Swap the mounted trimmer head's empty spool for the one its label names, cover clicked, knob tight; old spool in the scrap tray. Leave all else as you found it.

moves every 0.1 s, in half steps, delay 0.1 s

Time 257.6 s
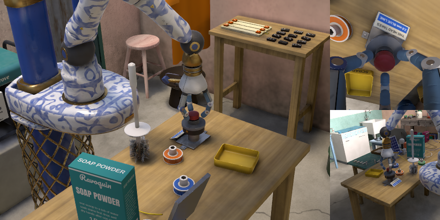C530 R516691575500600500573500569048t500468647i528516647m472516646e456572569

R498500500500616502500
R498500498500616502500
R500500500500616500500
R500498500500618500500
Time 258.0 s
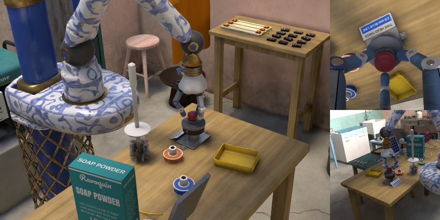C530 R516691575500600500598500482048t500468647i528516647m472516646e458571576

R500500500500616500500
R500500500500616502500
R500500500500616502500e507498520
R500498500500616500500
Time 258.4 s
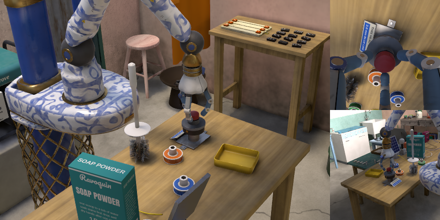C530 R516691575500600500560500420048t500468647i528516647m472516646e460569582

R498500498500616500500
R498500500500616500500
R500500500500618502500
R500500500500618502500
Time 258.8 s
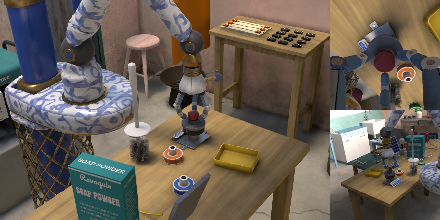C530 R516691575500600500470500404048t500468647i528516647m472516646e461569587

R500500500500616500500
R500500500500616500500
R500500500500614502500
R500500500500600502500
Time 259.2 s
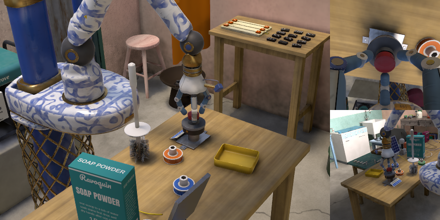C530 R516691575501600501409501459048t500468647i528516647m472516646e463569592

R498500500498580500500
R498500498498546500500
R500500500500516500500
hold
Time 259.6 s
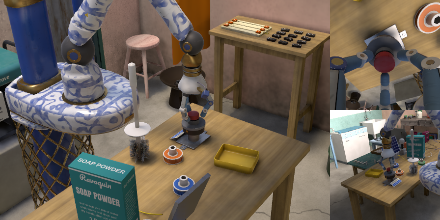C530 R516691575500600500401500515048t500468647i528516647m472516646e464569596

hold
R500498500t500503500i497498500m502499500
R500498500500498500500t500505500i495497500m504498500
Rt500505500i495497500
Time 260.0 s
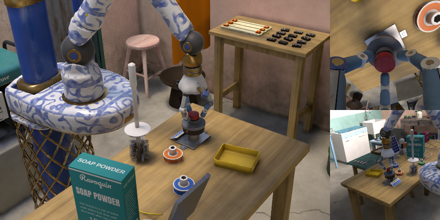C530 R516691575500600500401500516047t500469647i527516647m472516646e464569596

R500500500500496500500t500505500i495497500m504498500
Rt500505500i495497500m504498500
R500500498500496500500t500505500i495497500m504498500
R498498500500494500500t500501500i498498499m501499500
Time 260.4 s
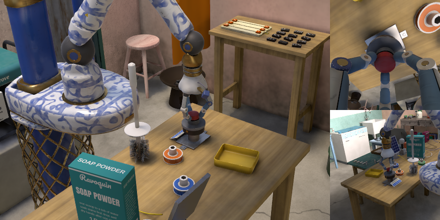C530 R517691575500600500401500513035t500475647i521513647m477514647e464569596

R498500500500488500500t500513494i483490491m516490492
R500500500500464500500t500526486i469482479m531483480
R500498500500438500500t500534479i462477468m539479470
R500496500500410500500i463477469m538479471
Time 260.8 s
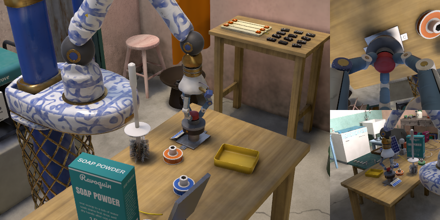C530 R516691575500600500400500501031t500476646i519512646m478512646e464569595

R498496500500392498500t500532481i464477470
R498494500500384498500t500531481
R498494500500382500500m537479472
R498494500500382500500
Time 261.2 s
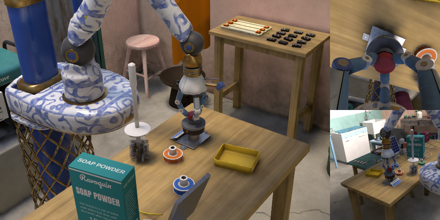C530 R517691575500600500432500427030t500477646i518512646m479512646e463569591

R498494500500382498500
R498494500500382498500
R498494498500382500500
R498492498500382500500e488500467
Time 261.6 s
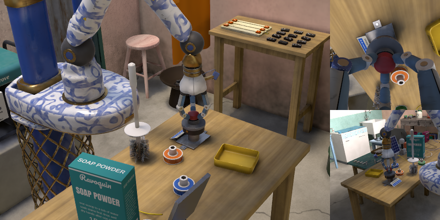C530 R517691575500600500510500400030t500477646i519512646m479512646e462569586

R498492498500382500500
R498492498500382498500i464476470
R498492498500382498500
R498492498500382500500
